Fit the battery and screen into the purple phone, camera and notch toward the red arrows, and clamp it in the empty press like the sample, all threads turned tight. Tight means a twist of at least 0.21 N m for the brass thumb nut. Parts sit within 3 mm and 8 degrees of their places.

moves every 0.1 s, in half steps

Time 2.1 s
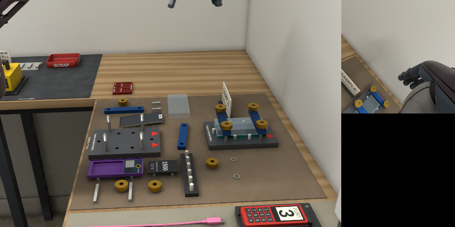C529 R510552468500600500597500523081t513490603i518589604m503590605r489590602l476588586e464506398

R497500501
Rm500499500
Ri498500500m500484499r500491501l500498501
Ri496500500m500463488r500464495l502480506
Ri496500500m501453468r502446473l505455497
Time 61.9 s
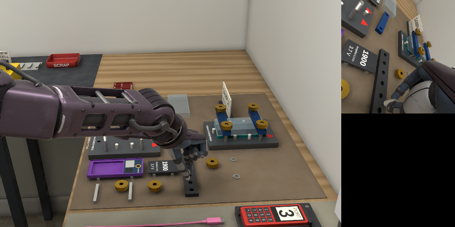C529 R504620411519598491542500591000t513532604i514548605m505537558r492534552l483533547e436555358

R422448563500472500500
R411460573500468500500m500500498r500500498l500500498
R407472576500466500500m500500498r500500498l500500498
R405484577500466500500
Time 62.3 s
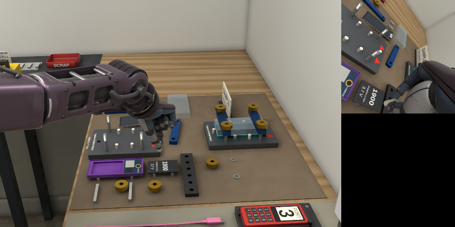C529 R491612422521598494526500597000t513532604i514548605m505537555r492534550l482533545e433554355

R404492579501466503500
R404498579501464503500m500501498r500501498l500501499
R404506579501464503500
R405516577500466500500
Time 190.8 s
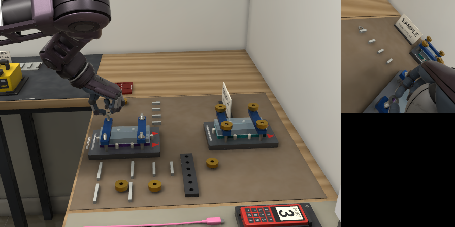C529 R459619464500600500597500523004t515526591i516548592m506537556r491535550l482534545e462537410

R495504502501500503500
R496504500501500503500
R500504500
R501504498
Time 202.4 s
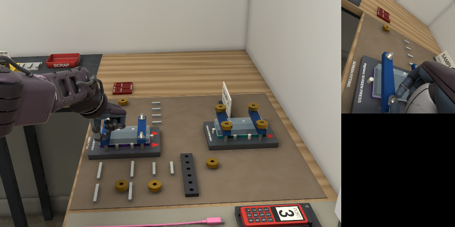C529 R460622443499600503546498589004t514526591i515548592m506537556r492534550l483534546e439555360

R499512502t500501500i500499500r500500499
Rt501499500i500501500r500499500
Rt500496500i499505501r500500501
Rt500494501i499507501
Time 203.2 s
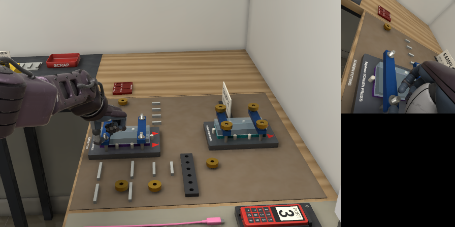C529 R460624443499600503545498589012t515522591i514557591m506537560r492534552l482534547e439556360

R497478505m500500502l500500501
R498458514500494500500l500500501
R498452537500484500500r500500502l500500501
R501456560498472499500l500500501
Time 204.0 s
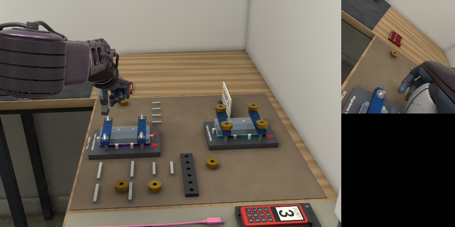C529 R460614461499600501519499598013t515522591i514557591m506536562r492534555l482533549e450549374

hold
hold
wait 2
Ri500500501
Rt500498503i500503505m499500504
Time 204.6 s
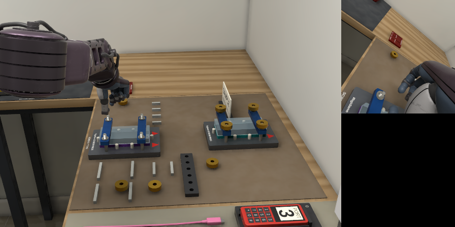C529 R460614461499600502519499598013t515522591i514557591m506536562r492534555l482533550e451549374

Rt500490510i500513512m499504519
Rt501477513i502524512m499524537
Rt501475510i503524507m499544537
Rt499479503i505516502m500544523
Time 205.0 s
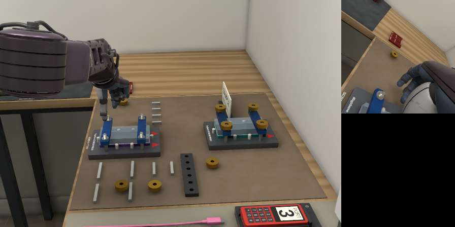C529 R460614460498600502519499598055t515501604i515581605m503557599r492534555l482533550e451549374

Rt497489499i504506500m502532506
Rt498494498i503504499m501516500
hold
hold
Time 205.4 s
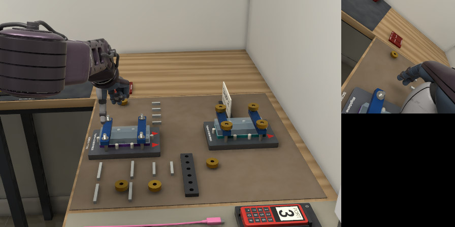C529 R460614460498600502519499598081t513490603i519588605m505588605r492534555l482533550e451549374

hold
hold
R498500504t499502501i500498501m500499500
R499496517500492500500t499518501i500484501m500488500
R498494537500484500500t500517501
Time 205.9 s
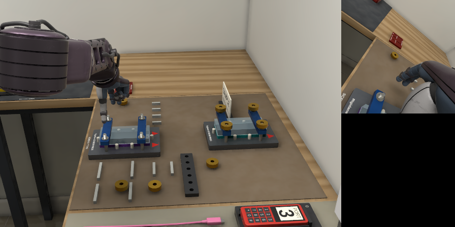C529 R460614461498600502518499598080t513493604i520585605m505587605r492534555l482533550e451549375

R500496562501472498500t500513500m500488500e534482564
R499504577499464497500t500511500i500490500m500488500
R500508586499460497500i500494500m500488500
R499512588498460499500t500507500i500495500m500490500
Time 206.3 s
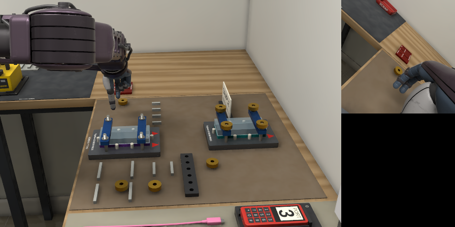C529 R460614476499600501493499600044t513512605i520568605m505568605r492534555l482533550e458546389

R499514588500460500500i500496500
R499516588501458498500t500502500i500498500m500499500
R499518588501458498500t500506500i500496500m500499500r500500498l501501498
R499520588501458498500t500502500i500499500m500498500r499500500l501500500
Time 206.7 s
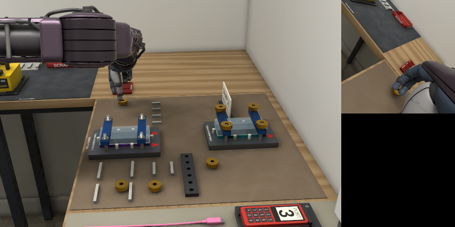C529 R461617491499600500469500595037t513515605i520565605m505565605r492534555l482533549e464552407

R499524588501460498500t500505499i500497500m500496499r500500499l500500499e504542601
R499528583501462498500t500497500i501500500m501500500r500500501l500500501
R497532569501468498500t500497500i501500500r500500501l500500501
R497534549501476498500i500501500
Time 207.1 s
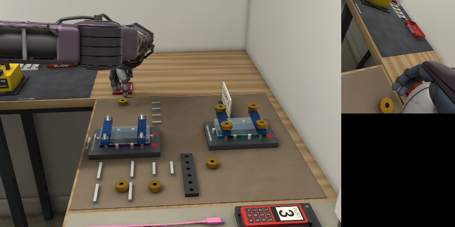C529 R461623508499600500445500583036t513515604i521564605m506564605r492534555l482533550e463561426

R498522523
R498510508
hold
hold
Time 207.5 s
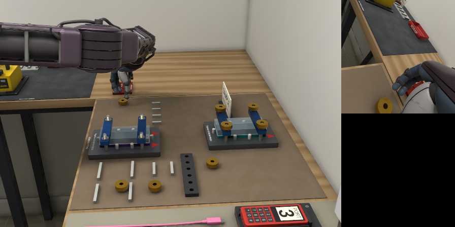C529 R461625510500600500442500581037t512515604i520564605m506564605r492534555l482533550e462564430

R500512500
R500524500
R500532500
R497528501
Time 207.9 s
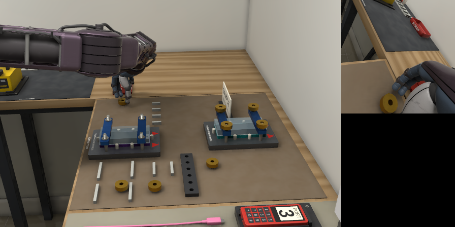C529 R461630509500600500442500582037t512515604i520564605m506564605r492534555l482533550e462566431

R497518501
hold
hold
Rt500505500i500495500m500495500
hold
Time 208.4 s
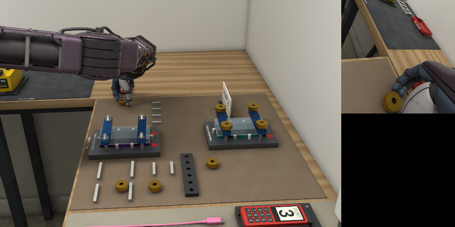C529 R461631510500600500442500582035t513515604i520563605m506563605r492534555l482533550e462568431

Rt500505500i500495500m500495500
Rt500504500i500495500m500495500
Rt500504500i500495500m500495500
Rt500504500i500495500m500495500
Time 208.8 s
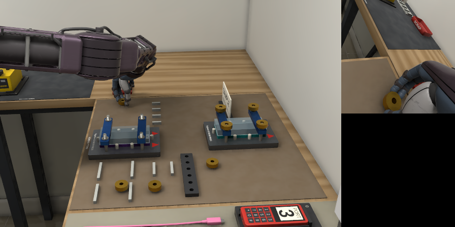C529 R461631510500600500442500582024t513520604i520557605m506557605r492534555l482533550e462568431

Rt500499500i500499500m500495500
Rt500502499i500498499m499499499
Rt501508499i499496499m499498499r500500499l500500499
Rt501513497i499495499m499497498r500500497l500500498
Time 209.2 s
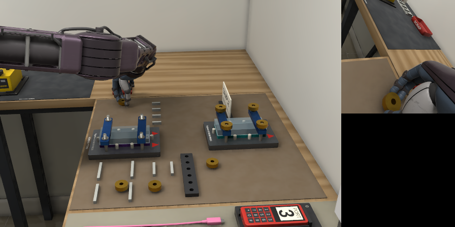C529 R461631510500600500442500582022t513520604i520556605m505555605r492534555l482533550e462568431

R497496501t501510498i499496499m500497499l501500498
R497484501i499494499m500496499l501500498
R496470498r500500498l501501498
R495458482t500509498i499493498r500500498e510466478
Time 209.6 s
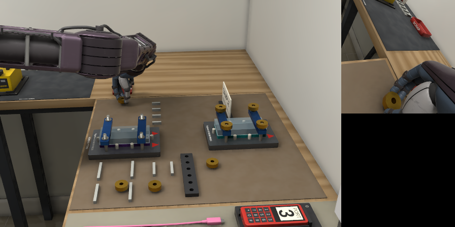C529 R461629509500600500442500582020t513522604i520556606m505554605r492534552l483533547e462567430

R494454462500496500500r500500498l500500498
R496450434500494500500r500500498l500500498
R493450415500492500500t501511497m500496498r500500498
R492454399500490500500t501512497i499493498m500495498r500500498l500500498
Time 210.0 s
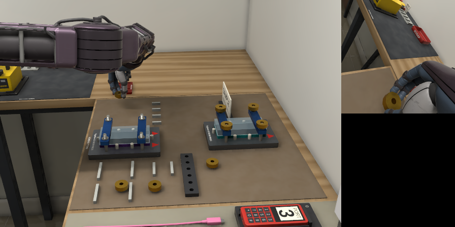C529 R460620499500600500440500580020t512522604i520555605m505554605r492534550l482534545e464560419

R490460394500490500500r500501498l500501498e495472396
R490468394498490499500e489472400
R488474393497490501500
R488484402497490501500
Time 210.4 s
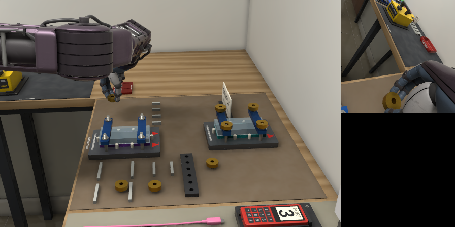C529 R459613478501600500435500576020t512522604i520555605m505554605r492534548l482534543e462555400

R491494414499492502500r500501499l500501500
R494508442500494500500
R496516467
R497514488
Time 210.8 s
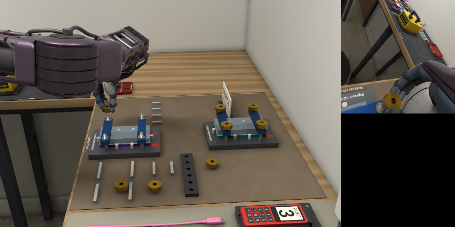C529 R458614465500600501432500573020t512522604i520555605m505554605r492535547l482535543e459556388

hold
hold
hold
R499502502
R499504502
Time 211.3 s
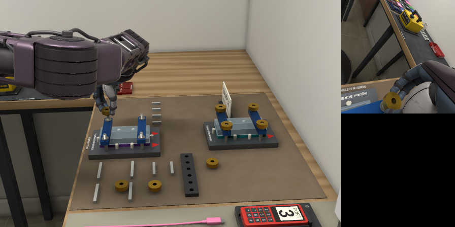C529 R458615465500600500432500573020t512522604i520555605m505554605r492535547l482535543e458557388

R499504502
R498504504
R497504505
R497504505
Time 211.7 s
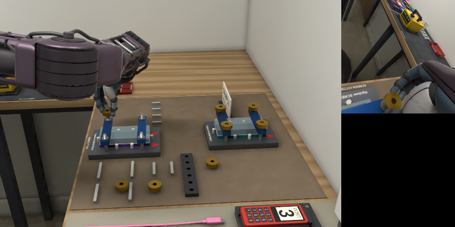C529 R458616465500600500432500573020t512522604i520555605m505554605r492535547l482535543e459557389

hold
R497502501
R497504501
R497506501
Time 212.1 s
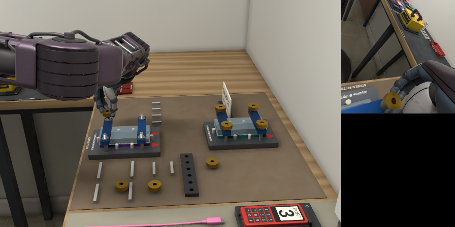C529 R458617466500600500432500573020t512522604i520555605m505554605r492535547l482535543e459557389

R499506502
R499506502
hold
hold
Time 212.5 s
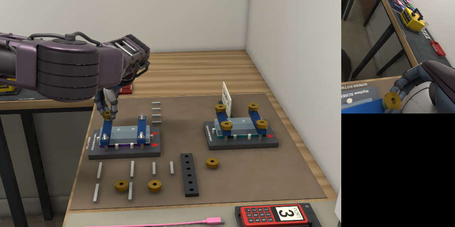C529 R458618465500600500432500573020t512522604i520555605m505553605r492535547l482535543e459558389

R499502502500544500500e489486471
R500502500498588499500
R501502498500608500500
R500502500500600500500
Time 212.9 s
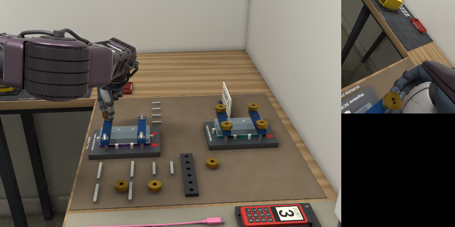C529 R458618465501600499469501595020t512522604i520555605m505553605r492535547l482535543e456554383

R498502499502594501500e484502468
R497502501500592500500
R498502499500594500500
R500502500500600500500
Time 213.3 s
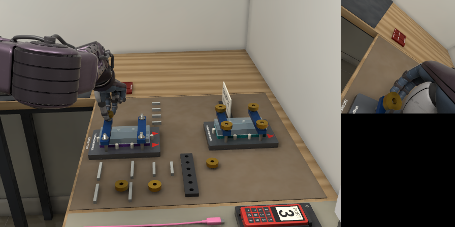C529 R458618465500600499528501596020t511522604i520555605m505554605r492535547l482535543e454556379

R500502500501612498500
R500500500501602498500t501507498i500496499m500498499
R499500502501566498500t500501500i500499500m500499500
Rt500498500i500502500m500502500
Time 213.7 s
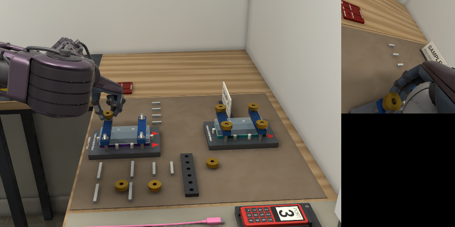C529 R458618465500600500578500562021t510521604i520555605m505554605r492535547l482535543e457563385

Rt501497500i500505500m500504500
Rt501494500i500508500m500509500r500500501l500500501
R499500502t502494500r500500503l500498502
Rt502497500r500499503l501498505
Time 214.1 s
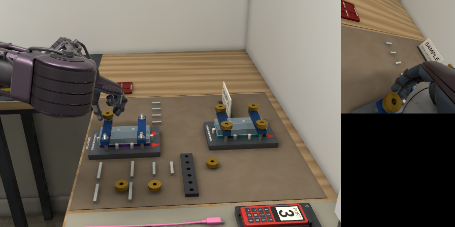C529 R458618465500600500580500560034t511515604i520562605m505562605r492535548l482535544e457563386

Rt501500500r500499506l500499503
R502500505
R509498513l500500501
R511498523502500501500r500500502l501499503
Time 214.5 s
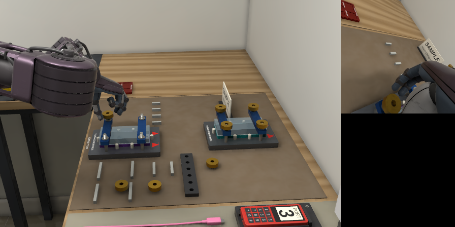C529 R459618466500600500580500561036t512515604i520563605m505563605r492534554l482534547e457563387

R503498528
R497498530t502505500
R500498529t502508500l500500501e510496527
R510500522t502509499
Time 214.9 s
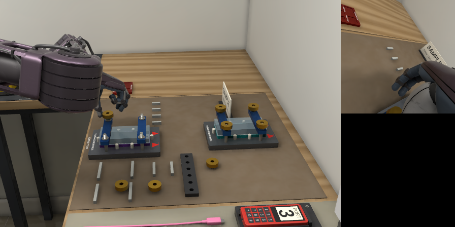C529 R459618470499600500580500561041t513510605i520563605m505563605r492534555l482533550e459563391

R519500516t501510499
R524500505t500510499
R525498494t498508499
R523500484t496506499
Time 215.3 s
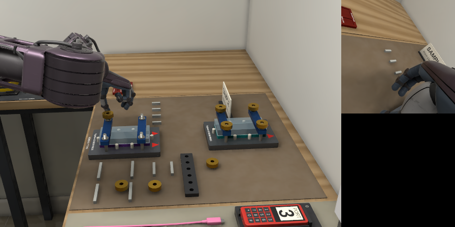C529 R463618472499600500580500561032t518518604i520563605m505563605r492534555l482533550e459562392

R518500475t493503499
R511500472t492499500
R500502471t492494501
R489502477t494491502
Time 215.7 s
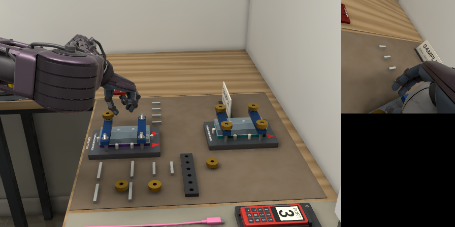C529 R465618468500600501580500560025t514526603i520563605m505563605r492534555l482533550e457562387

R480502486t496489502
R473502496t498488502
R471502506t501488501
R471500515t504490501
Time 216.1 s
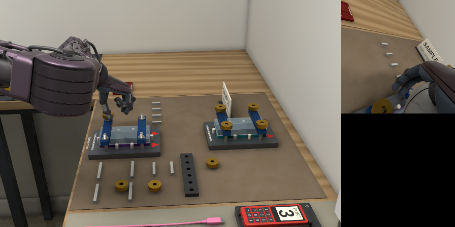C529 R462618466500600500580500560035t505516604i520563605m505563605r492534555l482533550e457563386

R477500525t507493501
R486498531t509498501
R497500530t510503501e512494532
R507500523t508507500e508494521
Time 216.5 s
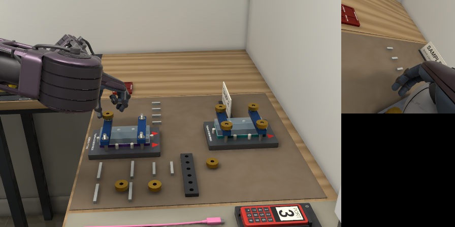C529 R459618470500600500579500561044t512506605i520563605m505563605r492534555l482533550e459563391

R516500514t505508500
R521500503t502508499
R523500493t499507499
R523498484t497505499
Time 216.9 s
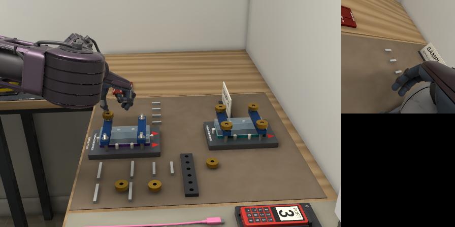C529 R462618472499600500580500561037t519514605i520563605m505563605r492534555l482533550e459562392

R517500477
R511500472
R498502471t491496501
R488502474t489492502
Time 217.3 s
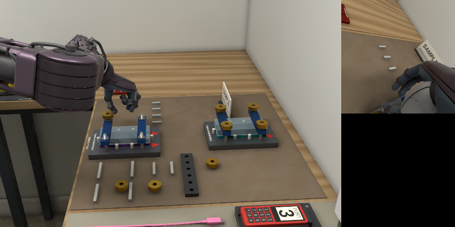C529 R466618468500600501580500560025t519526602i520563605m505563605r492534555l482533550e458562387

R477502483t489488502
R471502495t492485502
R468502507t497485502
R473502511t501487501
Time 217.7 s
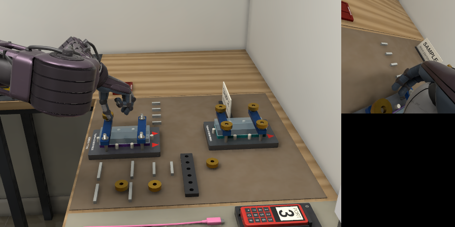C529 R462618466500600500580500560035t504516604i520563605m505563605r492534555l482533550e457562386

R482500511t505492501
Rt508497501
Rt506501500
Rt505503500
